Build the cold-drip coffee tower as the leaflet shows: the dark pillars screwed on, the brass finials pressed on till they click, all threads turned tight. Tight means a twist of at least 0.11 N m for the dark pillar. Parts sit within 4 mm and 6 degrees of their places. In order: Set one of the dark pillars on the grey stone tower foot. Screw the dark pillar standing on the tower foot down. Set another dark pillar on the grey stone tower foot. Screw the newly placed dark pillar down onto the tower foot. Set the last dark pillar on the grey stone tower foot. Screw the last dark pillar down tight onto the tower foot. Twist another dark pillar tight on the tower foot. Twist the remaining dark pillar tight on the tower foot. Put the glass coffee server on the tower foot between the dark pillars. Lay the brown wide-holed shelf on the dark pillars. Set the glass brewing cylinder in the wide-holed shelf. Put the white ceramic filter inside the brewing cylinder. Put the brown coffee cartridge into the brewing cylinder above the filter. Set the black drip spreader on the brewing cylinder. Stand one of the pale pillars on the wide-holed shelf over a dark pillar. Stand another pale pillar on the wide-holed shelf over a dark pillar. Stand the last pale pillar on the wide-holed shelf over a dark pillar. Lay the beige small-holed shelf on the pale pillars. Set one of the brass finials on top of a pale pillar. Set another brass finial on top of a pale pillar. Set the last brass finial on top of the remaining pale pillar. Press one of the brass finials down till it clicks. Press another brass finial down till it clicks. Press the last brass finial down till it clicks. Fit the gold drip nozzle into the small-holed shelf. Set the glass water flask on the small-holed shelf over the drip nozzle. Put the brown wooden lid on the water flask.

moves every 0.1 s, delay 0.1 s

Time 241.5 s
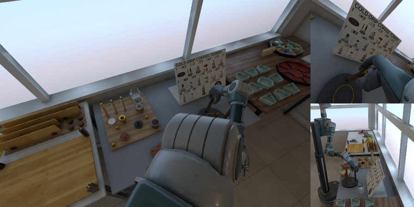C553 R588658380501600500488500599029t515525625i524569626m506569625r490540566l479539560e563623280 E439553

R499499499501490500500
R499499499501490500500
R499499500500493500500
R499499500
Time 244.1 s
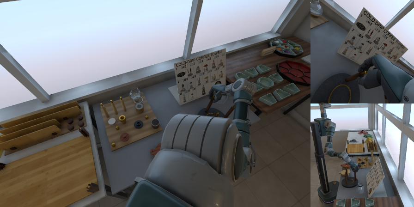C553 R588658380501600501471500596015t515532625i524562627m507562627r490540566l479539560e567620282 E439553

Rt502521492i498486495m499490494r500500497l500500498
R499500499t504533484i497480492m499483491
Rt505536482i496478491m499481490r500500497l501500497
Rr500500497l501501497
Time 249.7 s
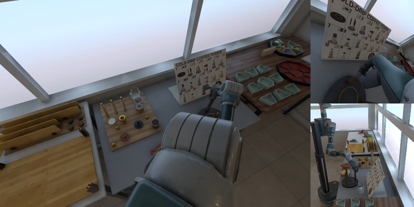C553 R587658382501600501520499598005t523541620i523560625m506561624r490541561l479540555e556627280 E439553

R501500498t490481502r500500502l500500502
Rt497494501i500502500m500502500
Rt500501501
Rt502505500i500499499r500500502l500500502
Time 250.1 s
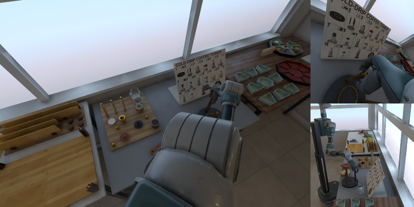C553 R587658382501600501521499598036t513519624i524571626m506570625r490541564l478540558e556627280 E439553

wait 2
Rt501502500i500499500r500500501l501500501
R499499499500499500500
R500499497500495500500
R501499496500492500500
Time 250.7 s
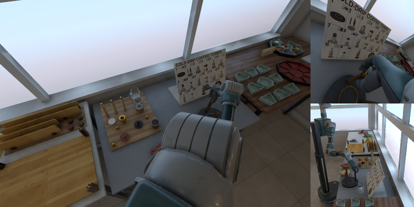C553 R587658382501600501520499598029t515524624i523569626m506569625r490541566l479539560e556627280 E439553

R501499496500491500500
R499499498500490500500
R499500499500490500500
R499500499500490500500
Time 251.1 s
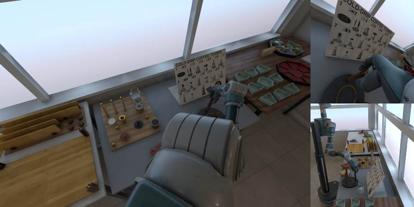C553 R587658380501600501507499600029t515525624i523569626m506569625r490541566l479539560e560625279 E439553

R499499499500490500500
R498499499500490500500
R498499499501490500500
R499499499501490500500
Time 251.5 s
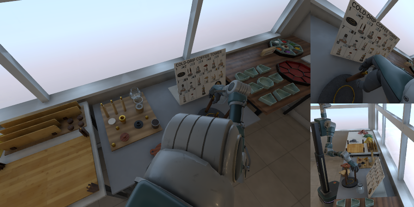C553 R587658380501600500492500600029t515525624i523569626m506569625r490541566l479539560e563623279 E439553

R499499499500491500500
R499499499500491500500
R499499499500490500500
R499500499500492500500
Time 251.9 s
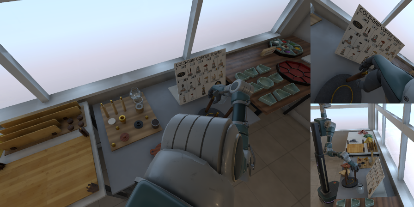C553 R587658380501600501477499597029t515525624i523569626m506569625r490541566l479539560e567620280 E439553

R499499500500495500500
hold
hold
R498500499
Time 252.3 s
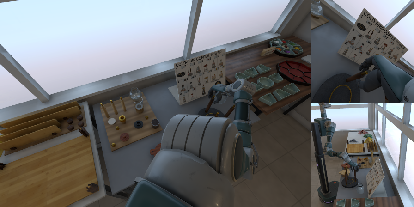C553 R587658380500600501470499596029t515525624i523569626m506569625r490541566l479539560e568619281 E439553

hold
hold
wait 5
R500499500
R502500501
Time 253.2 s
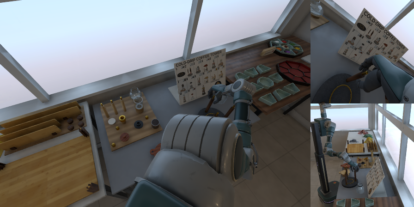C553 R587658380500600501471499596029t515525624i523569626m506569625r490541566l479539560e568619281 E439553

hold
hold
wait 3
Rt500504500i500494500m500494500
Rt500510500i500488500m500489500
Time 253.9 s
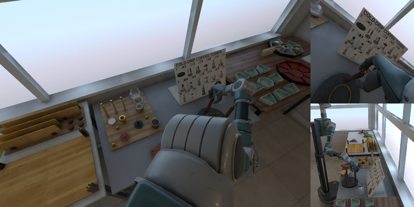C553 R588658381500600501471499596029t515525624i523569626m506569625r490541566l479539560e568619281 E439553

Rt500510501i500492500m500489500
Rt500506500i500499499m500494499
Rt500499500i500498499m500498499
Rt501513495i499489497m500492496r500500499l500500499
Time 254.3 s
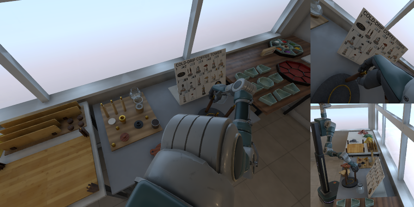C553 R588658381500600501471499596014t515532625i524562626m506561626r490541566l479539560e568619281 E439553

Rt503525489i497483495m499486493r500500497l500500497
R499499499t504534483i496479492m499481490
Rt504534482i496479491m499481490r500500497
R499499500t505534483r500500497l501501498
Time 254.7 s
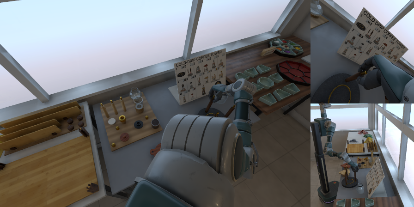C553 R588658381500600501471499596011t515535624i524560626m506560625r490541563l479539557e568619281 E439553

Rl501501498
Rt503533484i494481492m497482491r500500497l501501498
R497499499500500500500t502530486i493482493m496483492l500500498
Rt501528488i494484494m496485493r500501497l500500498
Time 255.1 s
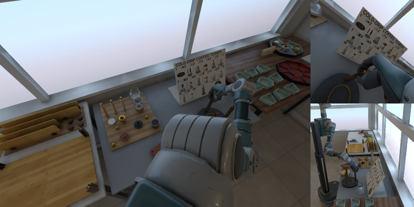C553 R588658381501600501471499596010t517534624i527560626m509560626r490541561l479540555e568619281 E439553

R498499500t501526489i495484494m497486493l500500498
Rt503524490r500501497l500501498
Ri497485494l500501498
Rt502521492i497486495m500489495r500501498
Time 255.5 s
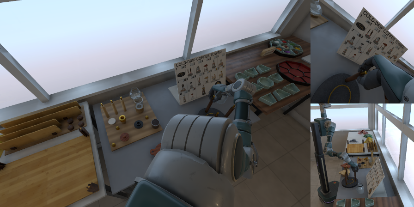C553 R588658381500600501471499596010t515534624i524560626m506559625r490542558l478541553e568619282 E439553

Rt503524490i497485494m500488494
R499499500500504500500t503525489r500501499
R499499500500512500500
R498499499500517500500t503527488i496484494m499487493
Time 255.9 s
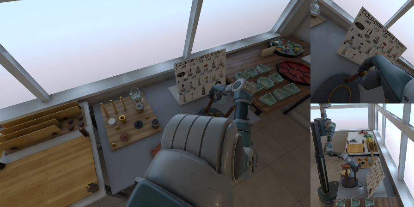C553 R588658381500600501475499597010t515534624i525560626m507559625r490542556l478541551e568619281 E439553

R498499499500519500500t504528488m499486493
R498499500500519500500t505529487m499485492
R499499500499518499500t507529487m499484492
R499499500499514499500t509528488
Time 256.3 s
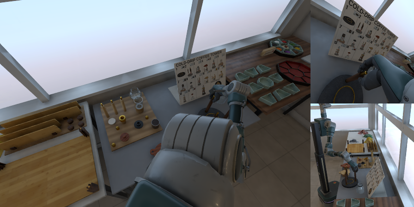C553 R588658381500600501502499600010t511534623i525558625m507560625r490543556l478541551e563623279 E439553

R499499499500510500500i496487495m498484492
R499499499500506500500t511526489i497488495
R499499499500505500500t512525490i497489496m498485493
R499499499500499500500
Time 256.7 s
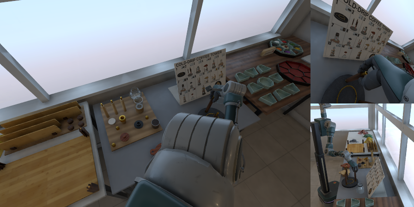C553 R588658381501600501515499599010t510534623i525557625m506560625r490543556l478541551e560625279 E439553

Rt513525490
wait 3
Rt512524490m500486493
hold
hold
Rt512524490
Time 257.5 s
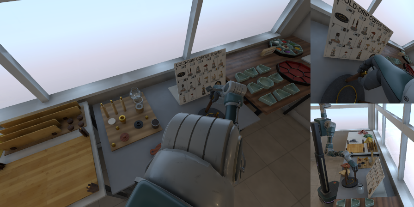C553 R588658381500600501513499599010t514534624i525558626m506560626r490543556l478541551e560625279 E439553

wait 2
Rt506512496i498494498m499493497
Rt499500500i500499500m500499500
Rt499499500i500501500m500501500
Rt499499500i500502500m501502500
Rt500499500i500502500m500502500
Rt500498500i500503500m500503500
Rt501492500i500510499m500507499r500500503l500499501
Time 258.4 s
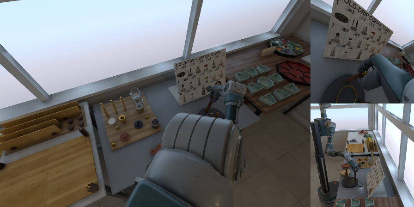C553 R588658381500600501513499599016t513531624i526561626m506563626r490543556l478541551e560625279 E439553

Rt501493500i499509499r500499504l501498505
Rt501496500i498506499m500504499r500498507l500499504
Ri499501500l500499503
R499496500m500499500r500500504l500500502
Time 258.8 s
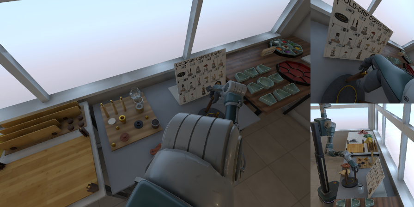C553 R588658381500600501513499599029t514525624i524569625m506569625r490541561l478540555e560625279 E439553

R499490500t501500500r500500502
R499481500r500500502l501500502
R499473499
R500471499i499500500r500500502l500500502
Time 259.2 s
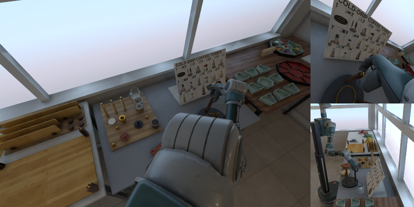C553 R588654381500600501513499599028t515525624i524569625m506568625r490541564l478540557e561624279 E439553

R499477499l500500502
R499485500
hold
hold
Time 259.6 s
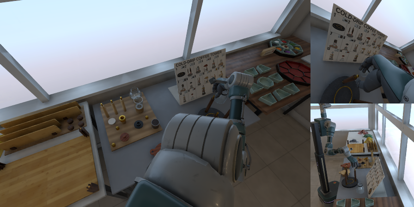C553 R588645381500600501513499599028t515525624i523569625m506568625r490541566l478539559e564622281 E439553

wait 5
R499499499
hold
Re501505504
R499499499e502509505
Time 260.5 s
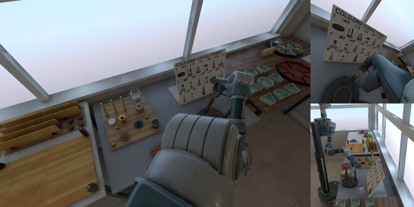C553 R588644381500600501513499599028t515525624i523569625m506568625r490541566l479539559e564622281 E439553

Re504511505
Re506510506
Re506512506
R499498500e506513507
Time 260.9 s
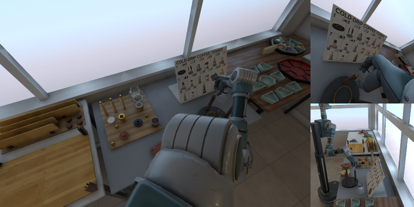C553 R588639381500600501513499599028t515525624i523569625m506568625r490541566l479539559e565621282 E439553

Re506514508
Re507514508
Re507514508
Re507514509
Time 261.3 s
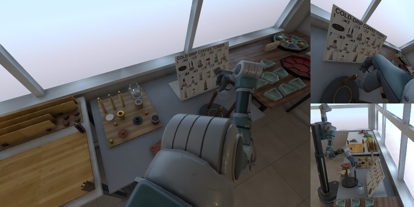C553 R588629381500600501513499599028t515525624i523569625m506568625r490541566l479539559e568619285 E439553

Re507514509
R499499500e507513509
Re506511508
Re505509507
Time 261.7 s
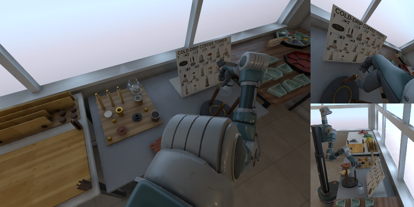C553 R588621381500600501513499599028t515525624i523569625m506568625r490541566l479539559e570616287 E439553

Re504508506
R499500499e503506505
Re501504504
hold
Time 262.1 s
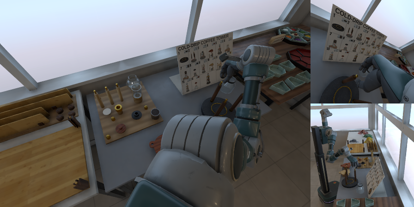C553 R588615381500600501513499599028t515525624i523569625m506568625r490541566l479539559e572614289 E439553

hold
hold
R502495502500501500500t500493500i500506500m500507500
R506491506500503500500t500488500i500512500m500513500
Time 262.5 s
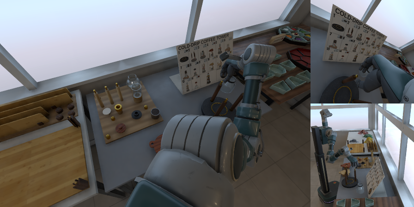C553 R588615381500600501513499599029t515525624i523569625m506568625r490541566l479539559e572614289 E439553

R516494515500507499500t500484500i500516500m500517500
R525501523500511499500
R530508528500514500500t500493500
R531513530500517500500
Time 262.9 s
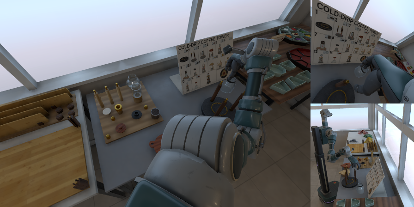C553 R596613388500600501525499597060t515509624i523585625m507585625r490541566l479539559e574610295 E439553

R531516529500518499500
R530518528500518498500
R529521528501518498500
R529524527501517499500
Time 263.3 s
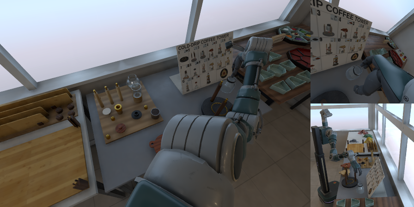C553 R611622402501600500551499586063t515508624i523586625m507586625r490541566l479539559e573604307 E439553

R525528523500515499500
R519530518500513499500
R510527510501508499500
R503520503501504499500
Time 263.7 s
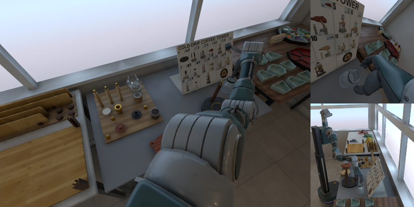C553 R620632410501600500565499576063t515508624i523586625m507586625r490541566l479539559e571599314 E439553

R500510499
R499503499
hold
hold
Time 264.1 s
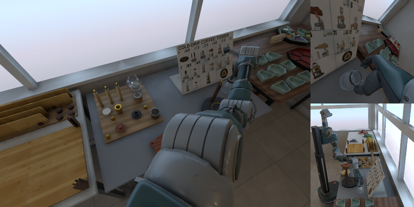C553 R620636410502600501567498575063t515508624i523586625m507586625r490541566l479539559e570600315 E439553

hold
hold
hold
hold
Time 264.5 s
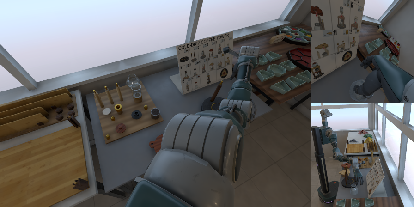C553 R620636410502600501567498575063t515508624i523586625m507586625r490541566l479539559e570600315 E439553

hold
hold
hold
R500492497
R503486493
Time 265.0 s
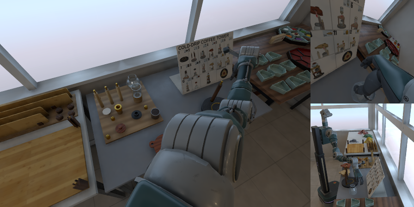C553 R620636410502600501567498575063t515508624i523586625m507586625r490541566l479539559e570600315 E439553

R511484482
R519488471
R523497466
R521505467
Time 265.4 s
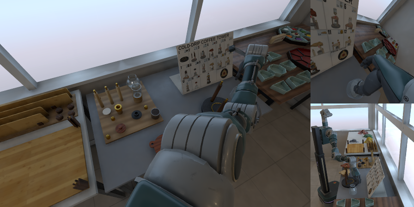C553 R625631403502600501567498575063t515508624i523586625m507586625r490541566l479539559e573601310 E439553

R514512477
R506514489
R500509497
R498503499
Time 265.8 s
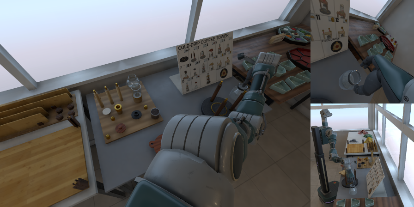C553 R631635394501600501567498575063t515508624i523586625m507586625r490541566l479539559e574604304 E439553

hold
hold
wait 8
R499498500
hold
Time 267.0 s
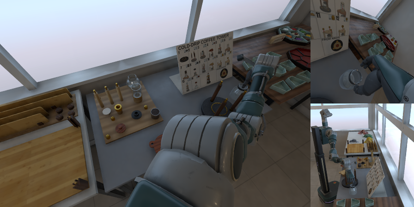C553 R631636394502600501567499575063t515508624i523586625m507586625r490541566l479539559e574605303 E439553

hold
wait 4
R498504499t500506500i500494500m500495500
R498509499
R497516499t500506500m500495500
